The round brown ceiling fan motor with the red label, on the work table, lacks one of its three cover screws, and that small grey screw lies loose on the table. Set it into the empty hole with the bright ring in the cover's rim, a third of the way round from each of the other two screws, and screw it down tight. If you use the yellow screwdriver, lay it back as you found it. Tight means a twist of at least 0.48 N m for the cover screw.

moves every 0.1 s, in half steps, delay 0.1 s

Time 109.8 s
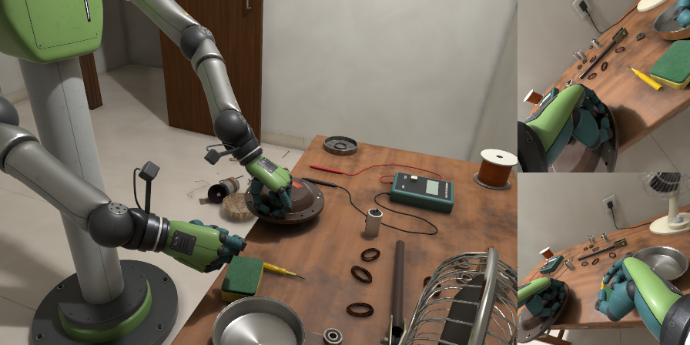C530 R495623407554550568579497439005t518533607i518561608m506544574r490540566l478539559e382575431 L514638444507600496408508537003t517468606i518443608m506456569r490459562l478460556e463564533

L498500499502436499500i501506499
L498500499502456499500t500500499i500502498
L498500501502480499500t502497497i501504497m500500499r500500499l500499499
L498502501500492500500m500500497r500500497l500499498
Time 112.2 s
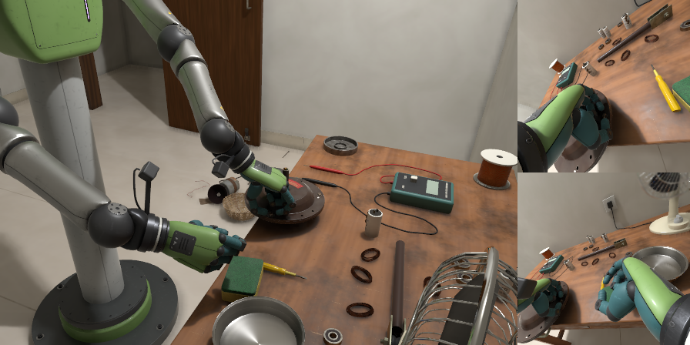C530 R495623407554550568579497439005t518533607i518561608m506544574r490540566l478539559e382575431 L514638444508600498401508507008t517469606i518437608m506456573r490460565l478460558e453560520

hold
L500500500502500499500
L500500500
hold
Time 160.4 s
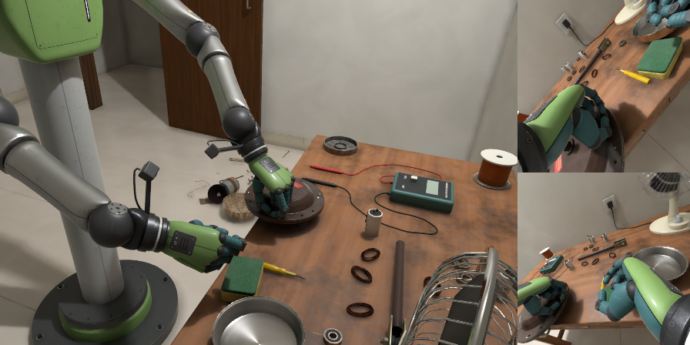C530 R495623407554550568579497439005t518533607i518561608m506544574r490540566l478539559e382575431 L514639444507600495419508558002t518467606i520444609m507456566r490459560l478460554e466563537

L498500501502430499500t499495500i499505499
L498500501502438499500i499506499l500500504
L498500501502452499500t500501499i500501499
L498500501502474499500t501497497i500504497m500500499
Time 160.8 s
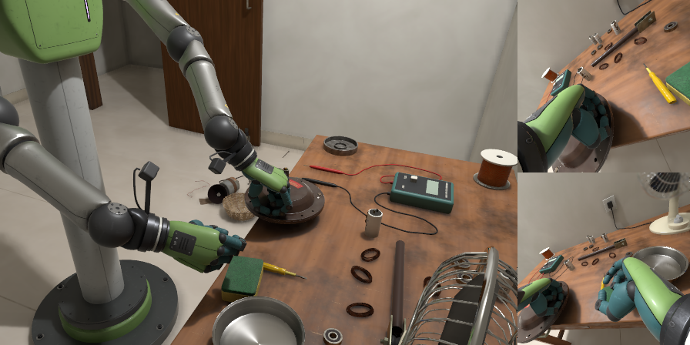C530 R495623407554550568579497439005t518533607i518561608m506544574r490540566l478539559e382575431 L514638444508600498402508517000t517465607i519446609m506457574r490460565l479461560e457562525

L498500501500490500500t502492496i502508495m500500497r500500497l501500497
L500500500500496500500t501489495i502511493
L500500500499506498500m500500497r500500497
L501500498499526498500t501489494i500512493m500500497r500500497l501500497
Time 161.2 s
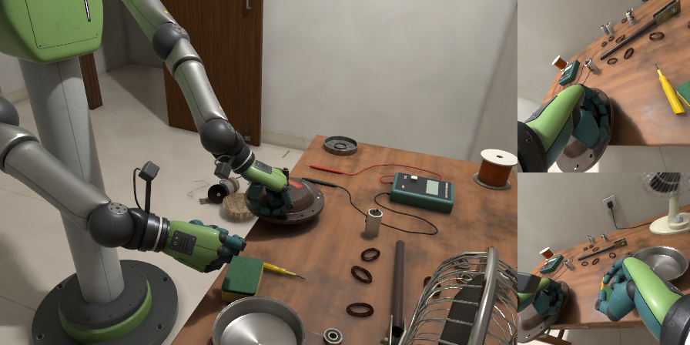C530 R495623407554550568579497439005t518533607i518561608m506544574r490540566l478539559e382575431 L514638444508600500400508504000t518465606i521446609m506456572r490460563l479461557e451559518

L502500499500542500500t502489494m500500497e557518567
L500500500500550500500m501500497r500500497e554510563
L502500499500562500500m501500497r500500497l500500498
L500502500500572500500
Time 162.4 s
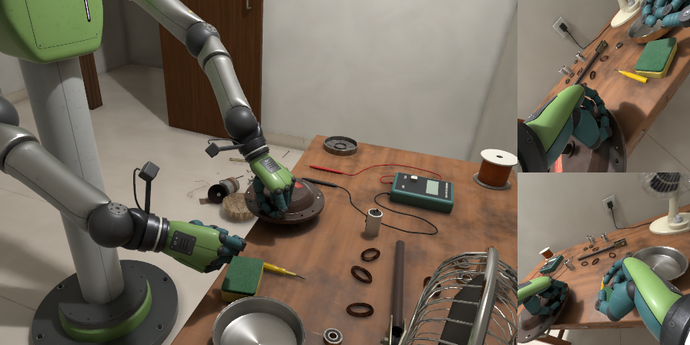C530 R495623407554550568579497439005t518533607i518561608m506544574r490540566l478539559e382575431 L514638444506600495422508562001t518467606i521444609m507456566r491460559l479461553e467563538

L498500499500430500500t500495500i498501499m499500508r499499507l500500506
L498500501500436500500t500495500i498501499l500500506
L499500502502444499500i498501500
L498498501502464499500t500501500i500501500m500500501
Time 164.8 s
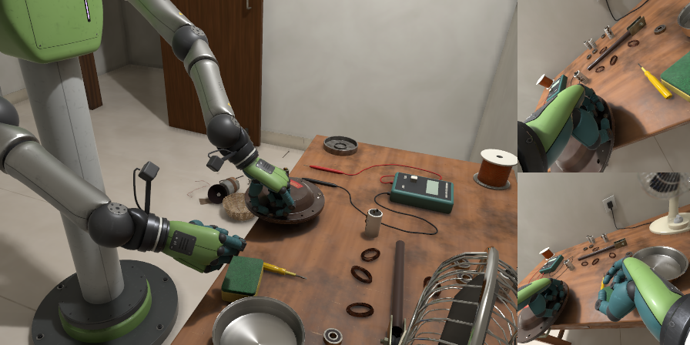C530 R495623407554550568579497439005t518533607i518561608m506544574r490540566l478539559e382575431 L514639444508600498402508520007t517470606i518437608m506457573r490460565l478461559e456561524

L496500501502480499500t500499500
L499500502502494499500
hold
hold
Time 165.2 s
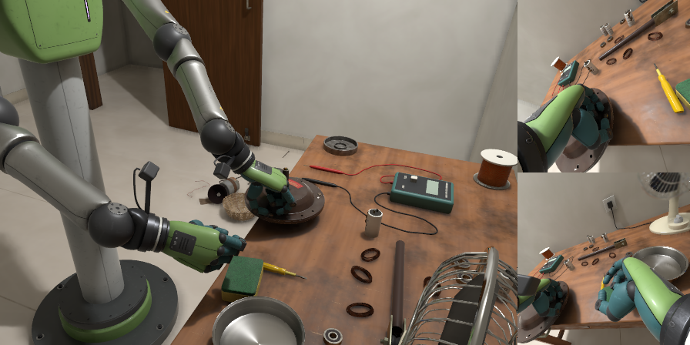C530 R495623407554550568579497439005t518533607i518561608m506544574r490540566l478539559e382575431 L514639444508600500401508506007t517469606i518437608m506457574r490460566l478461559e452560519

Lt500496500i501505500
L499498498499498498500
Lt500496500i501505500
Li500505500
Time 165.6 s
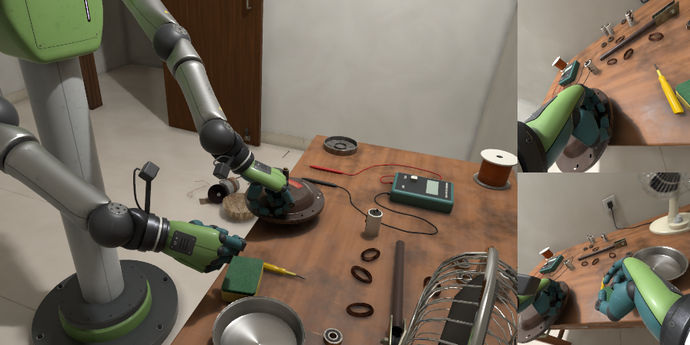C530 R495623407554550568579497439005t518533607i518561608m506544574r490540566l478539559e382575431 L514638444509600499401509505001t518465606i519442608m506457574r490460566l478461559e452560518

L502500499500518500500t500498500i500505500
L502500499500538500500t500503500i500505500
L503502503500546500500t500502500i500501500
L502502499500556500500t501497499i501503498m500500499r500500499l500500499
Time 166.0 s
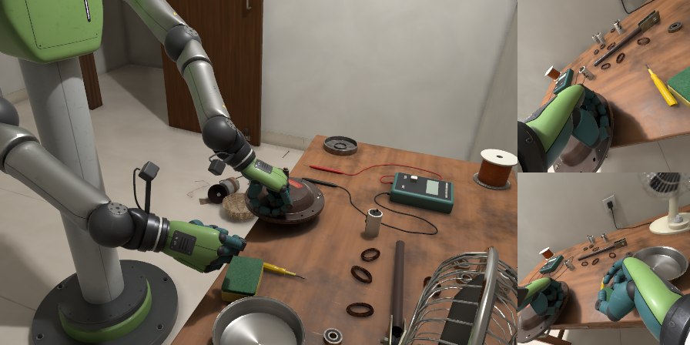C530 R495623407554550568579497439005t518533607i518561608m506544574r490540566l478539559e382575431 L514638444509600498403509523000t518466606i519446608m506457574r490460566l478461560e457562525

L499500498500568500500i501503498m500500498r500500498l501500498
L502500501500574500500t500495498m500500497r500500497l501500497e544494558
L502502499501574502500t500495498i500503499m500500497r500500497
L504500499500556500500t500496498i500501499
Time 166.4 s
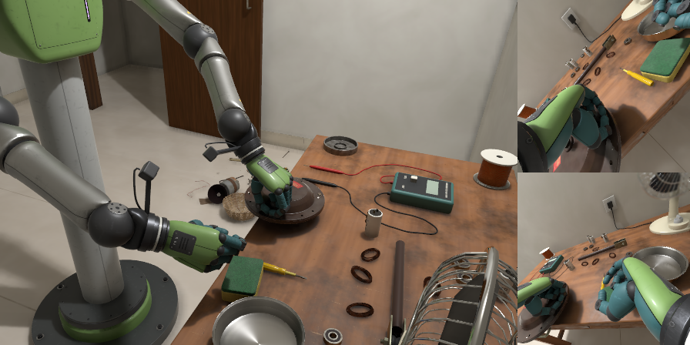C530 R495623407554550568579497439005t518533607i518561608m506544574r490540566l478539559e382575431 L514638444507600495427509567000t518464606i520449606m506457571r490460563l479461557e467563539

L504498501498528501500t500500499i499495501m500500501r500500501l500500501
L502500501498492501500t499504501i498489502m500500502l500500502
L502500501498458501500t499506502i498488502m500500503r500500502l500500503
L498502501500438500500t499506502r500500502
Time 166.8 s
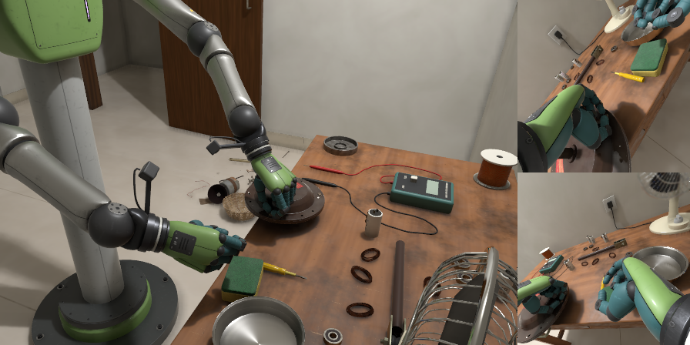C530 R495623407554550568579497439005t518533607i518561608m506544574r490540566l478539559e382575431 L514638444506600494434509574001t518465606i518442607m506457572r491460564l479461558e470562541

L498500499500428500500t500503500m500500502
L498500501500426500500t500495499i501505500e459494437
L498500501500432500500i501505500
L500498500500440500500i501505500
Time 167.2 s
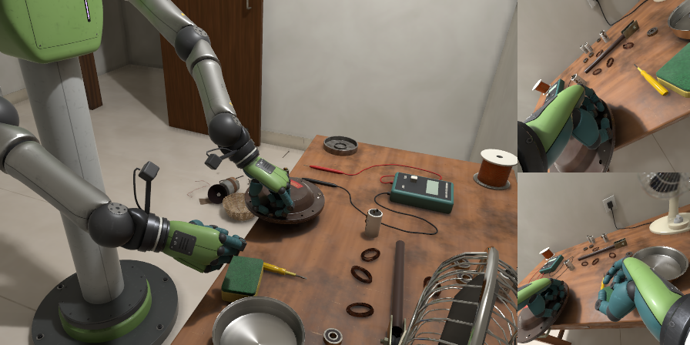C530 R495623407554550568579497439005t518533607i518561608m506544574r490540566l478539559e382575431 L514638444508600497406509532004t518467607i518440608m506457574r491460565l479461560e463564533

L498500501502454499500i500505500
L498500501502476499500t500503500i500505500
Li500505500
L500500500500496500500t500501499i500501499
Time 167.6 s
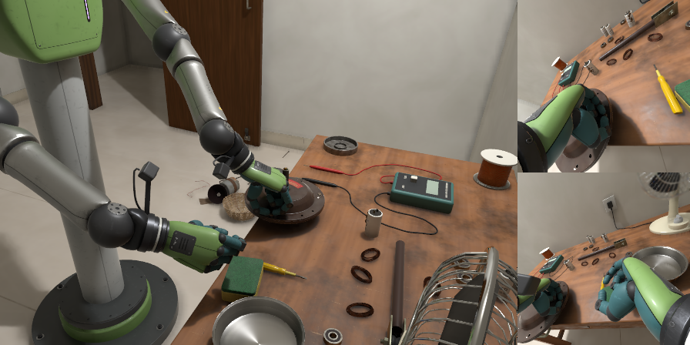C530 R495623407554550568579497439005t518533607i518561608m506544574r490540566l478539559e382575431 L514638444509600499401509505000t517466607i519445608m507457574r491460565l479461560e452560519

L499498498500508500500t501495498i501504497m500500499r499500499l500500499
L499498498502530499500t501490496i501507495m500500497r500500497l500500497
L502500501499544498500t501489495i502511493r500500497l501500497
L502500499500550500500t501494497i502508494m500500497r500500497
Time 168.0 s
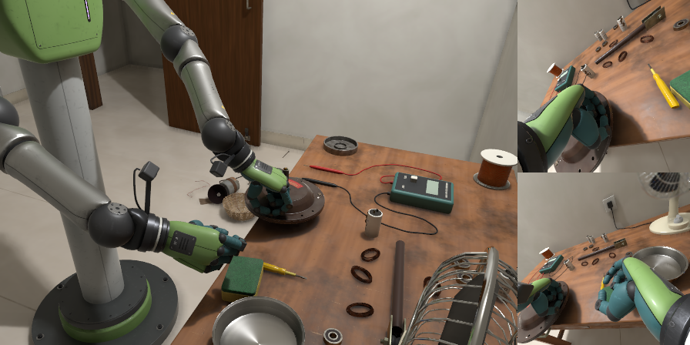C530 R495623407554550568579497439005t518533607i518561608m506544574r490540566l478539559e382575431 L514638444509600499402509519000t518462604i519446608m507457572r490460563l479461558e456561523

L499498496500562500500t500497499i501508495m500500497r500500497l501499498
L497498497498572501500t500496499m500500497l500500498e548500563
L498498499498574501500i501509495m500500497r500500497l500500498e542490552
L498498499500568500500t501495498i502509494l500500498
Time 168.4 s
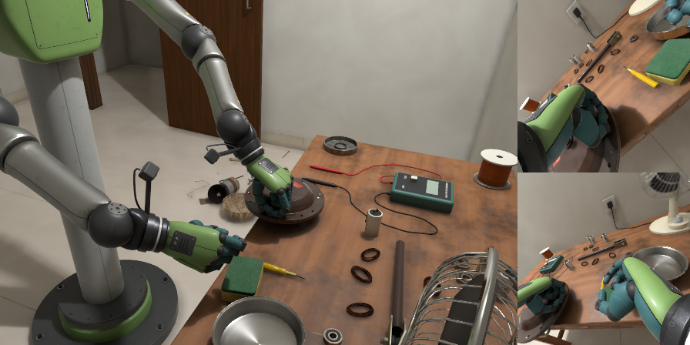C530 R495623407554550568579497439005t518533607i518561608m506544574r490540566l478539559e382575431 L515639444507600494426509567000t518458603i519447608m507457568r490460560l479461555e468563539

L498498499500544500500t501499500i501505496m499500500r499500500l500499500
L498498501498512501500t500506503i499497499m500500504r500500503l500500502
L499500502498476501500t500510503i499489501m500500506r500500504l500501505
L501502502500448500500i498489501m500500503r500501503
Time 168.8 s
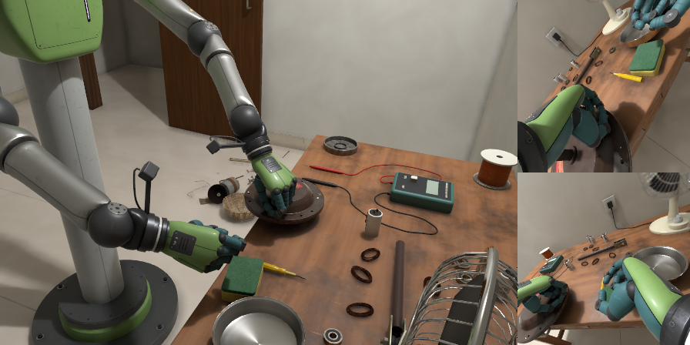C530 R495623407554550568579497439005t518533607i518561608m506544574r490540566l478539559e382575431 L514638444506600493434509574000t518463605i519445607m506457571r490460562l479461556e469563541

L500502500500432500500t499508502m500500503r500500502l500500503
L500500500500424500500t500501501i500501500r500499503
L498500499500428500500t500495500i501505500r500499503
L498500499500438500500
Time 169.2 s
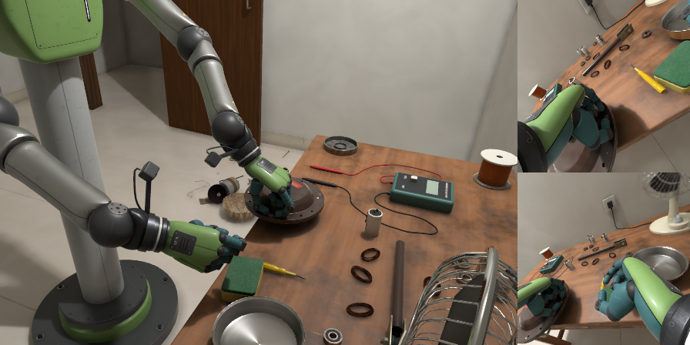C530 R495623407554550568579497439005t518533607i518561608m506544574r490540566l478539559e382575431 L514638444508600497407509537006t518469607i518439608m506457574r490460565l478461559e464564534

L498500501501446498500t500499499i500505500
L501500502501466498500t501501499i500505500
L500500500502486499500i500505500
L501500502502496499500t500500499i500501499
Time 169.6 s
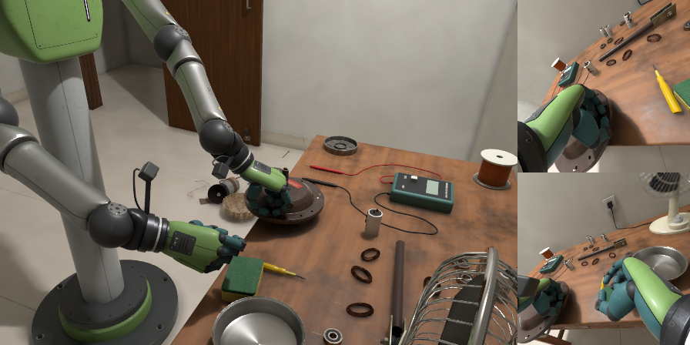C530 R495623407554550568579497439005t518533607i518561608m506544574r490540566l478539559e382575431 L514638444509600499401509506002t518468607i519445608m506457574r490460566l478461559e452560519

L498500501500500500500t500495498i501503498m500500499r500500499
L500500500500518500500t500491497i501506496m500500497r500500497l501500497
L502500499500536500500t501488495i502509495e556518563
L504500501500546500500m500500497r500500497e557510567
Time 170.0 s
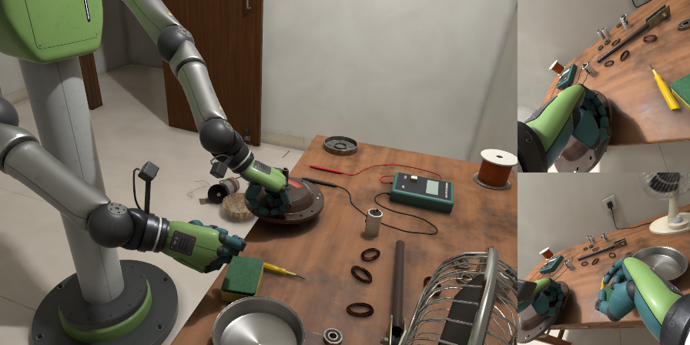C530 R495623407554550568579497439005t518533607i518561608m506544574r490540566l478539559e382575431 L513638444509600499401509514000t517465606i520450605m507457572r490460564l479461558e454561521

L506498500500558500500t501489494i501506497m500500497r500500497l501500498e555504567
L506498500500568500500t501488495i501507497m500500497r500500497l501500498e551502568
L506498500500572500500m500500497r500500497l500500498e543496556
L506498500500574500500t501488494i501507496m500500497r500500497l500500498e533490540
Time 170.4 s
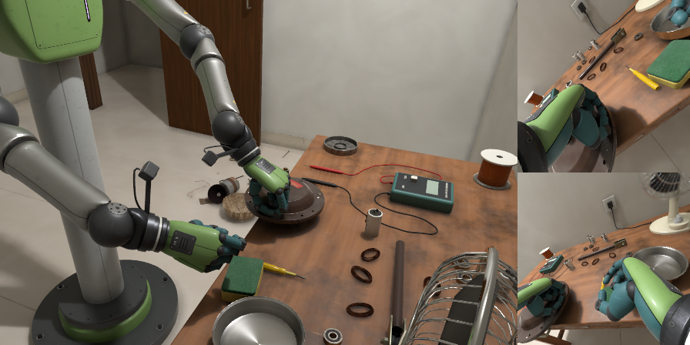C530 R495623407554550568579497439005t518533607i518561608m506544574r490540566l478539559e382575431 L513638444508600495417509556000t518463606i520452606m507457568r491460561l479461555e465563536

L506500500500558500500t501489495i501505496m500500499r500500499e521488523
L506498500498528501500t501496498i500497499m500500503r500500502l500500502
L504500499498494501500t500503501i498488502r499499505l500500505
L504500499498460501500t500506500i498486502m499500507
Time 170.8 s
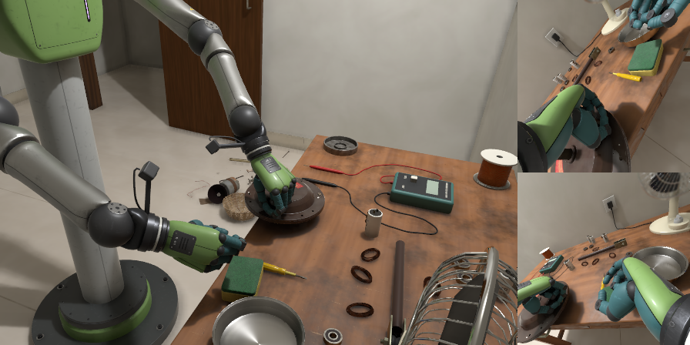C530 R495623407554550568579497439005t518533607i518561608m506544574r490540566l478539559e382575431 L514638444506600493439509579000t518463606i520450605m507457568r491460561l479461555e470561541

L502500499500438500500t499507500i498489502r500500504l500500504
L498500501500428500500m500499503r500500502l500500502
L498500501500428500500t500496500i501505500m500499501r500500502
L498500501500432500500t500496500i501505500r500500501
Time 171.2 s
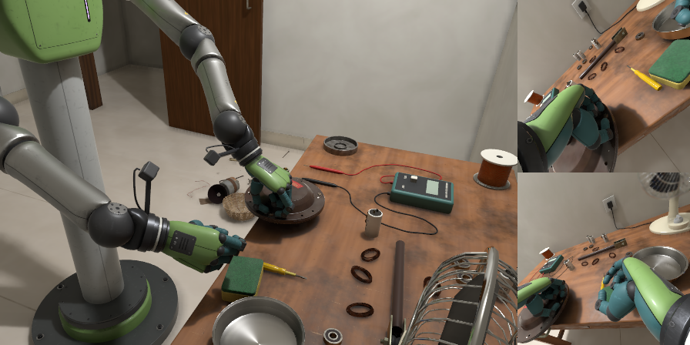C530 R495623407554550568579497439005t518533607i518561608m506544574r490540566l478539559e382575431 L514638444508600496411509544008t517470606i518438608m506457574r490460565l478461559e465563536

L498500499500438500500t500496500i500505500
L498498499502456499500t500497500i500505500
L498498499502478499500t500502500i500505500
L499500502501492498500t500503500i501505500
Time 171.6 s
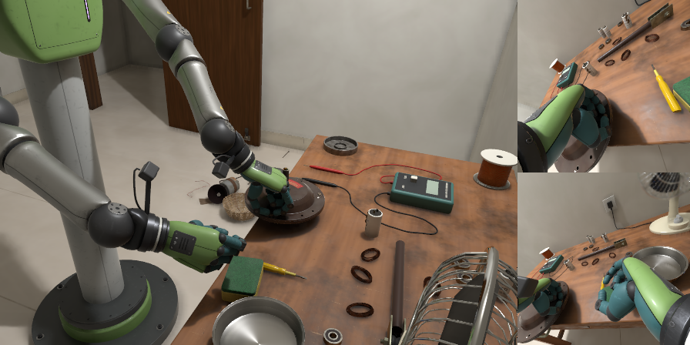C530 R495623407554550568579497439005t518533607i518561608m506544574r490540566l478539559e382575431 L514638444508600499401508507000t518465607i519444608m506456574r490460566l478461560e453560520

L501500502499496498500t500500499i500502498
L500500500500508500500t500494497i501505496m500500498r500500498l501500498
L499500496500528500500t501489495i502508494m500500497r500500497l501500497
L500500500500542500500m500500497r500500497e557516567
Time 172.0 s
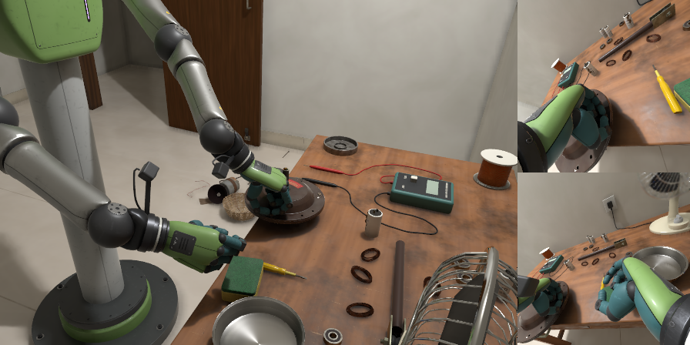C530 R495623407554550568579497439005t518533607i518561608m506544574r490540566l478539559e382575431 L514638444509600499401509510000t518463605i519448606m506456573r490460565l479461559e453560520

L502500501500550500500t501493497i501506497m500500497r500500497l501500497
L502500499500562500500t500501503i499499503m500500503r500500503l500500503
L502500499500572500500t500498503i498499503l500500503
L502500499501574502500t500497502m500500504
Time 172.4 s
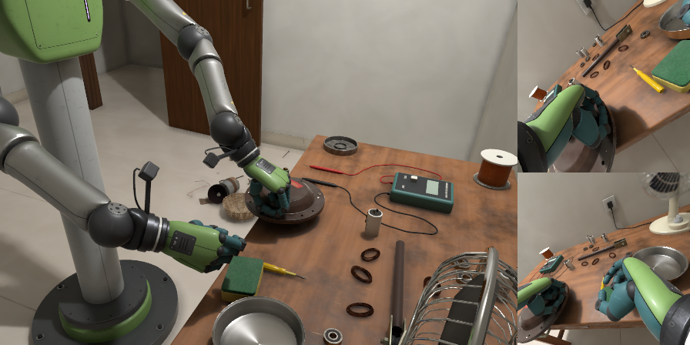C530 R495623407554550568579497439005t518533607i518561608m506544574r490540566l478539559e382575431 L514638444508600495418509556000t518461606i520449607m506456573r490460565l479461559e466563537

L502502499501568502500t500502501i499494501
L502502501498542501500t500509502i498489500e517488516
L502502501498512501500t500509500
L500502500500476500500t500509501i499493500
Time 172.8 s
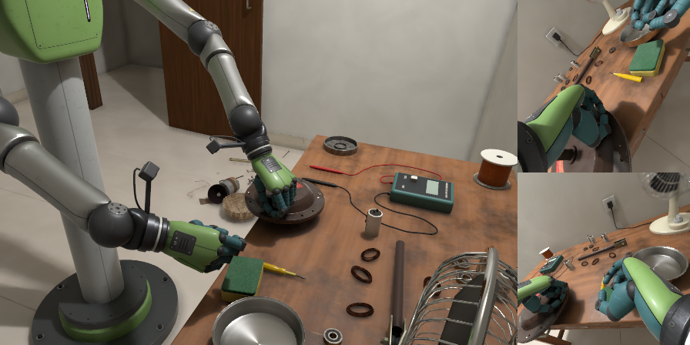C530 R495623407554550568579497439005t518533607i518561608m506544574r490540566l478539559e382575431 L514638443506600493440509579000t518463606i518441608m506456574r490460566l479461559e470562541

L501502502500446500500t500506500
L500500500498432501500t499504500i500499500
L500500500498426501500t499500500
L498498499499428498500t500498500
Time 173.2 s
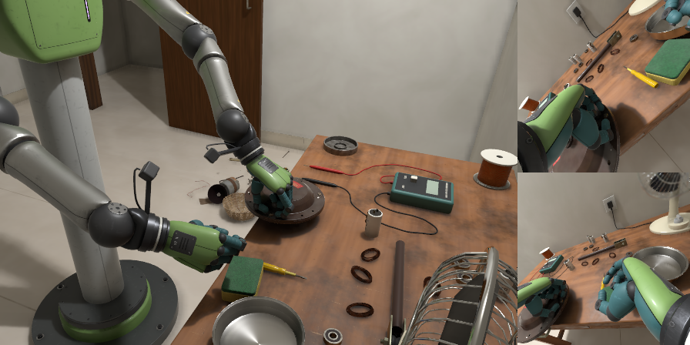C530 R495623407554550568579497439005t518533607i518561608m506544574r490540566l478539559e382575431 L514639444507600495414508550010t518471607i518437608m506456574r490460566l479461559e466563537

L498498499501438498500
L498500499502446499500
L498500501500466500500
hold
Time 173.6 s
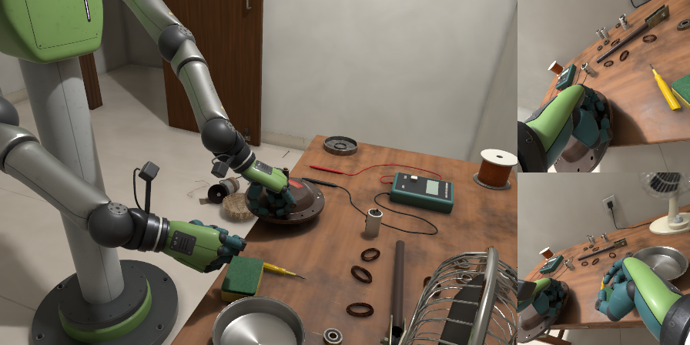C530 R495623407554550568579497439005t518533607i518561608m506544574r490540566l478539559e382575431 L514638444508600499401509509007t518469607i518437608m506456574r490460566l479461559e454561522

hold
hold
hold
hold
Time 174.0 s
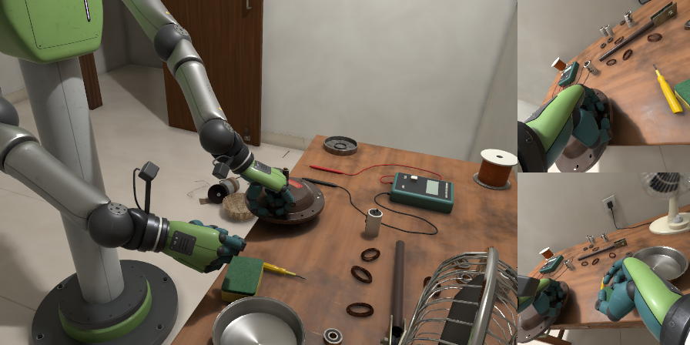C530 R495623407554550568579497439005t518533607i518561608m506544574r490540566l478539559e382575431 L514638444509600499401509506007t518469607i518437608m506456574r490460566l479461559e452560519

L500500500500498500500t500496500i501505500
L500502500
L500502500501496502500i501505500
L501500502502500501500t500498500i500505500
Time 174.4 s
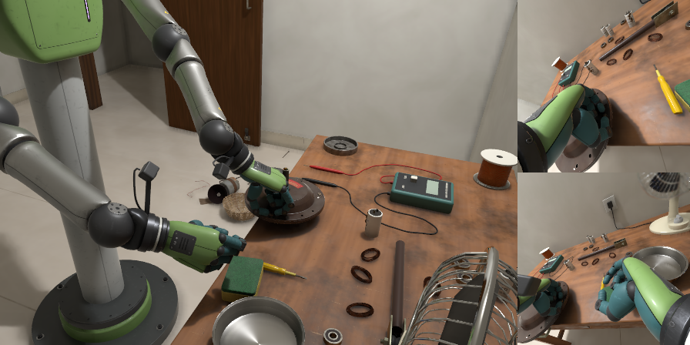C530 R495623407554550568579497439005t518533607i518561608m506544574r490540566l478539559e382575431 L514639444509600499401509505002t518466606i519441608m506456574r490460566l479461559e451560518

L500500500502516499500t500498500i500505500
L502500501499532498500t500498500i500505500
L502500501500542500500t500502500i500501500e558518569
L502500499500550500500t500498498i501504497m500500499r500500499l500500499e553508566
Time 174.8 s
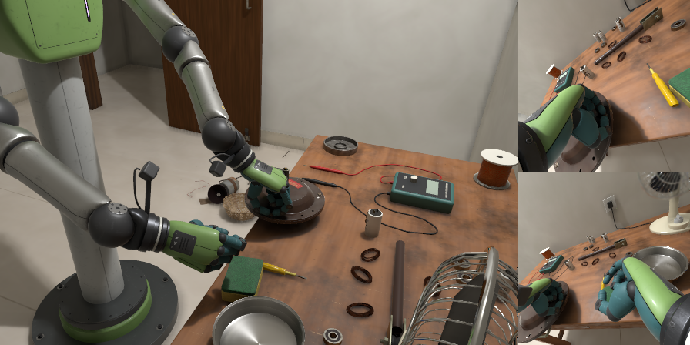C530 R495623407554550568579497439005t518533607i518561608m506544574r490540566l478539559e382575431 L514638444509600499404509525000t518465607i519445609m506456574r490460566l479461559e459563528

L502502499498564501500t501494495i502508494m500500497r500500497l500500497e551506566
L502500499498574501500t501490495i502510494
L500500500501574502500t501489494i502511493m500500497r500500497
L499500498500562500500t501493497i501508496r500500499
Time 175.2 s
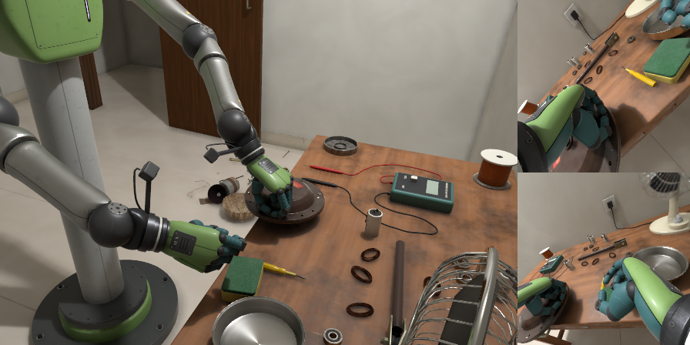C530 R495623407554550568579497439005t518533607i518561608m506544574r490540566l478539559e382575431 L514639444507600495423509564000t518465606i520445608m506456571r490460563l479461557e467563538

L500500500498538501500t500499499i500502499m500500501r500500501l500500501
L500500500498506501500t500501500i500499500
L498502501500468500500t499502500i500499499
L499500502500442500500t499503501i500497500
